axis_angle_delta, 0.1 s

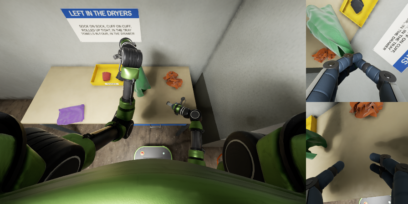R 478 -155 998, 66 18 -73, -14 -93 -34, 49, tips 0 -34 145, 12 33 147, -12 33 147. L 648 124 1330, 63 2 -77, 68 46 57, 0, tips 0 4 145, 12 1 146, -12 -4 148. Base. Head 0 63. Camera 96 -1 1784, 45 0 -89, 0 -100 0

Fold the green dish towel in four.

right position: 1.1 2.5 1.1; rotation: -0.48 -0.72 0.51 11.4; gripper: 5.0; thumb: 0.0 0.0 0.0; index: 0.0 0.0 0.0; middle: 0.0 0.0 0.0
left position: 1.2 -2.2 0.5; rotation: -0.93 0.27 -0.25 5.9; thumb: 0.0 -2.3 -1.3; index: 0.0 1.6 -0.9; middle: 0.0 2.2 -1.2
base: 0.0 0.0 0.0
head: 0.1 0.0
